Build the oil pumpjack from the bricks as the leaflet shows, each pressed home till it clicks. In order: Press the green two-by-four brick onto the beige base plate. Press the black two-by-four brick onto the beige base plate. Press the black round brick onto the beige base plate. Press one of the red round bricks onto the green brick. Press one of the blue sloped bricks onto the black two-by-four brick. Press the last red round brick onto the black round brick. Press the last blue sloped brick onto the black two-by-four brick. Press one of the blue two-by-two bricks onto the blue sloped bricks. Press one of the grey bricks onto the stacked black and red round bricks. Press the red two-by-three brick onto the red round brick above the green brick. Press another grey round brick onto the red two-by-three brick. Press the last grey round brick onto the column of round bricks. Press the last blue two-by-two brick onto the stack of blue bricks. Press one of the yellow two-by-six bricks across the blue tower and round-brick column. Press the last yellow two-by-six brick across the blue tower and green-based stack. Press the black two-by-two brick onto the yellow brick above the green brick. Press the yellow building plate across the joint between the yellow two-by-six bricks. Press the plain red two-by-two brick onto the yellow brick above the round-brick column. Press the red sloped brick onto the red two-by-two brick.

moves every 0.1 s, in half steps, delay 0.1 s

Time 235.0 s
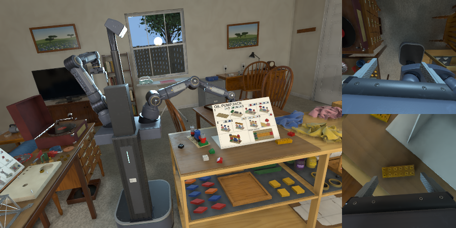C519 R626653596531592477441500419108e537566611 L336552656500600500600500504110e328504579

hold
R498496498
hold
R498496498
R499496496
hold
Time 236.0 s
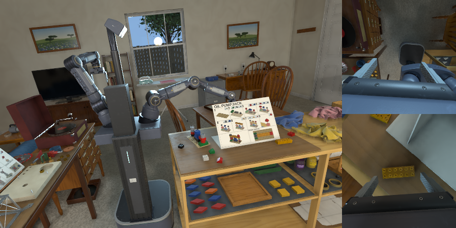C519 R627652595532592477442500419108e537566611 L336553656500600500600500504110e328504579

R513536492
R513536490
R509524493500500500460
R503512494500500500460
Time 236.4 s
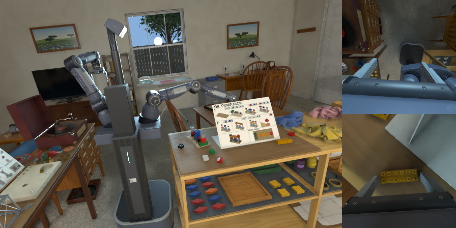C519 R629659594532592477441500419108e539573609 L336552656500600500600500504110e328504579

R500506498500500500460
hold
R498500498500500500460
R498498498500500500490
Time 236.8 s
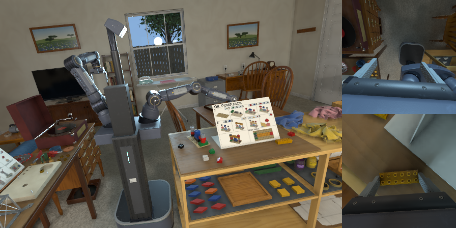C519 R630660594531592477441500419095e539576608 L336553656500600500600500504110e328504579

R498498498500500500490
R498498498500500500490
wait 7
R498500498
hold
hold
R494486501
R485470504
R469448504500506500500
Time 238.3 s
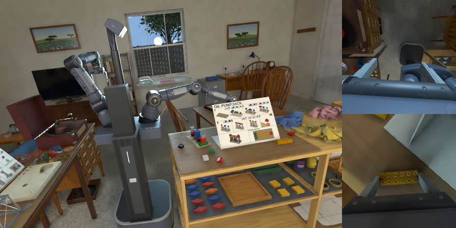C519 R629660594531592477441500419094e539575608 L336552656500600500600500504110e328504579

R450438497500514500500
R432448481500528500500
R418466467500540500500
R414478460500548502500
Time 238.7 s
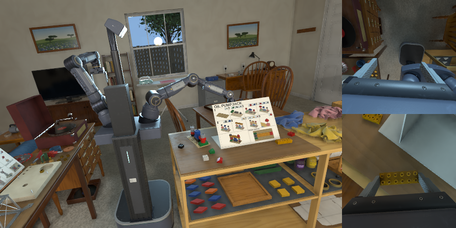C519 R620649593529592474433500426094e534558614 L336553656500600500600500504110e328504579

R416482461500552502500
R416484463500556502500
R416486467500558500500
R415484469500560500500
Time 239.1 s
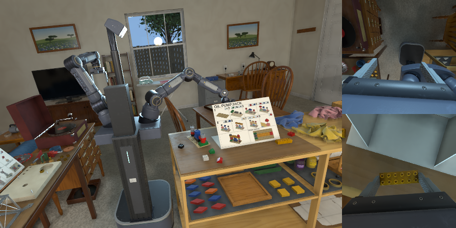C519 R602645585517592465411500455094e528549619 L336552656500600500600500504110e328504579

R417482473500560500500
R418482479500560502500
R418482481500560502500
R418480483500560500500
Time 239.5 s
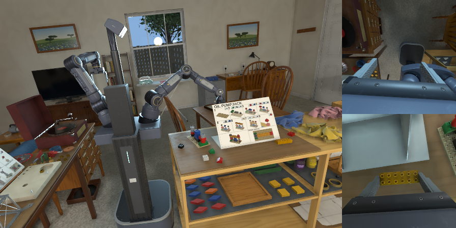C519 R585642579501592461400500498094e523543623 L336553656500600500600500504110e328504579

R415478485500562500500
R417478487500560502500
R415480487500560502500
R415480485500558500500
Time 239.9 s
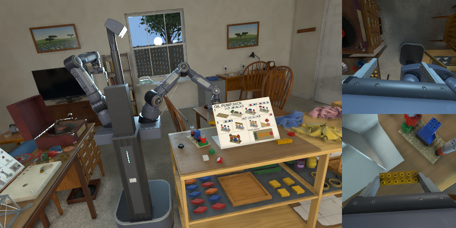C519 R567638576484592465409500542094e519539625 L336553656500600500600500504110e328504579

R418482483500556500500
R414484479500556500500
R412486476500554502500
R416488477502548502500
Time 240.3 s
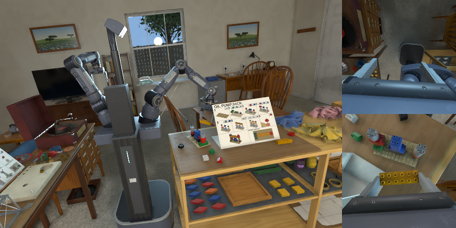C519 R549634573471592475435500576094e516533623 L336553656500600500600500504110e328504579

R421492473502542500500
R433496473500532500500
R446500479500520500500
R464504485500510500500
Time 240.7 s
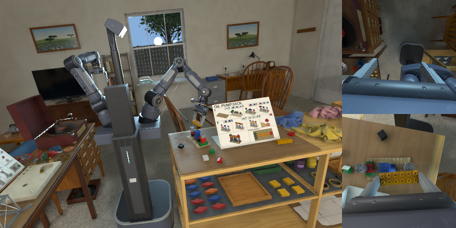C519 R533633568464592486461499592094e513528620 L336553656500600500600500504110e328504579

R479504489
R491502495
R496500497
hold
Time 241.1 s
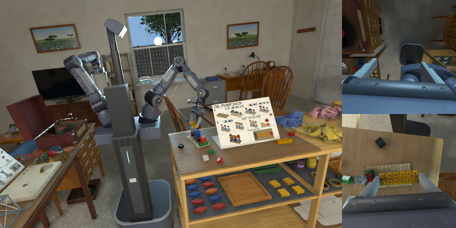C519 R528634565464592487465499594094e513527618 L336553656500600500600500504110e328504579

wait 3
R500500498
hold
R500500500
hold
hold
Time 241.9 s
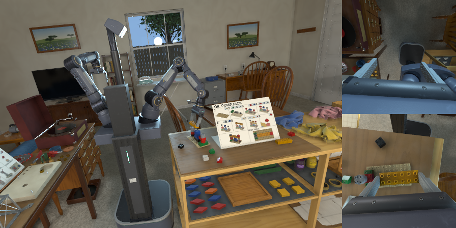C519 R528634565464592487465499594094e513527618 L336553656500600500600500504110e328504579

R498508500
R498518500
R498518500
R498514498
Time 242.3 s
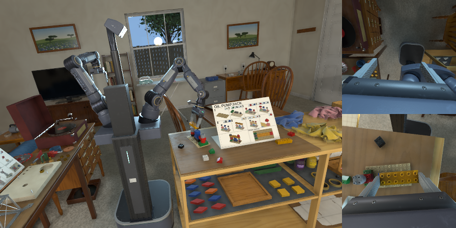C519 R528636566464592487465499594094e515529619 L336553656500600500600500504110e328504579

R498510498
R496508497
R498504498
R500500498
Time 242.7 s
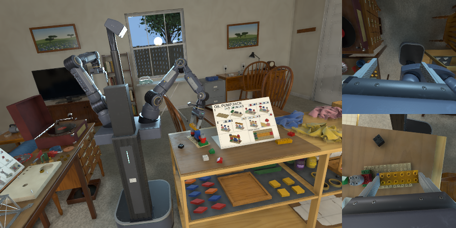C519 R528639565464592487465499594094e516531619 L336553656500600500600500504110e328504579

hold
R502502500
R500502502
R498502502
hold
R496502499
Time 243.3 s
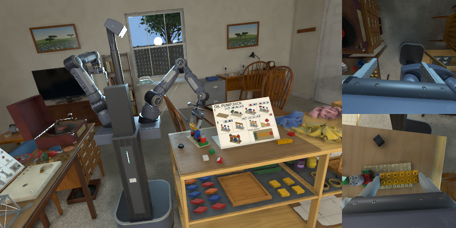C519 R528639565464592487465499594094e516531619 L336553656500600500600500504110e328504579

R498504500
hold
R500508500
R500512500
R500520500
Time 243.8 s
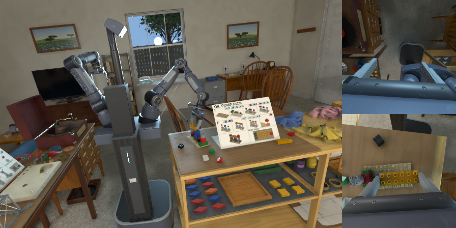C519 R528639565463592487465499594094e516531619 L336553656500600500600500504110e328504579

R498526500
R498524500
hold
hold
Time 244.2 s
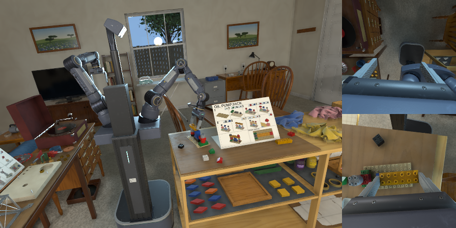C519 R528640565463592487465500594095e517532619 L335553657500600500600500504110e328504579

hold
R498512500500500500513
R498504500
R498500498
hold
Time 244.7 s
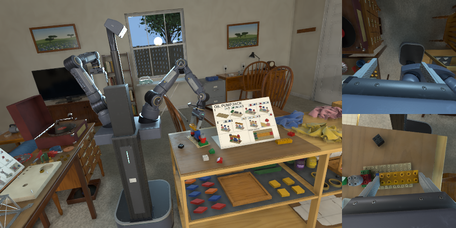C519 R528640565463592487465499594097e517532619 L336553656500600500600500504110e328504579

hold
R498498500
hold
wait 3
R498486500
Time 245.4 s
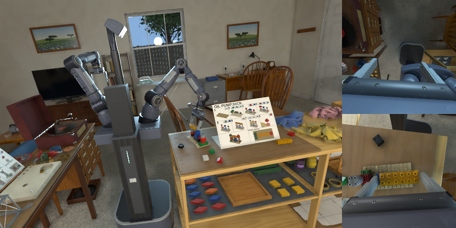C519 R528640565463592487465500594108e517532619 L336552656500600500600500504110e328504579

R498472498500496500500
R500458498503480496500
R503454496505462491500e444438478
R504458497508444487500e434428465
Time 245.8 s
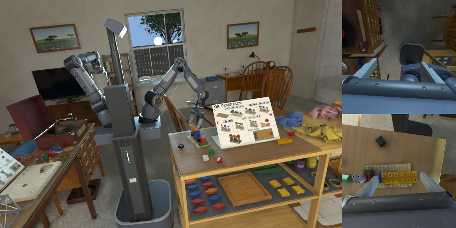C519 R528635565465592485460499591108e513527619 L336552656500600500600500504110e328504579

R504464497510434487500e430428452
R506468499512430487500
R506470499514426488500
R504472499515428490500
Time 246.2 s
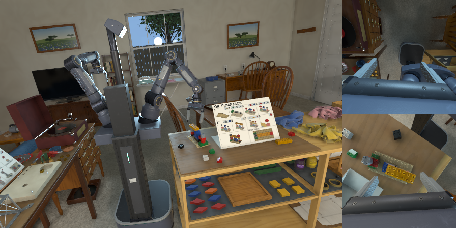C519 R529627565482596480423499564108e498512609 L336553656500600500600500504110e328504579

R504472503517430494500
R504472503517430496500
R504470503517428496500
R502468502516432498500
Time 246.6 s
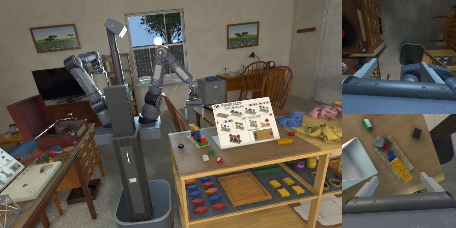C519 R530621566497599486401499516108e482503582 L336553656500600500600500504110e328504579

R499470504516438502500
R500472502512448504500
R500476502508462503500
R498478502506478503500
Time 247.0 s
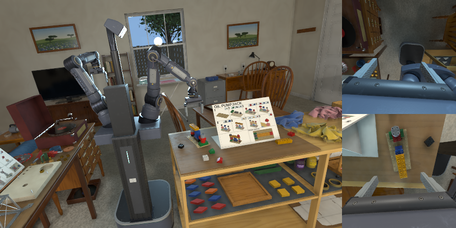C519 R531614566501600497404500470108e471505561 L336552656500600500600500504110e328504579

R500482500
R500490500
hold
hold
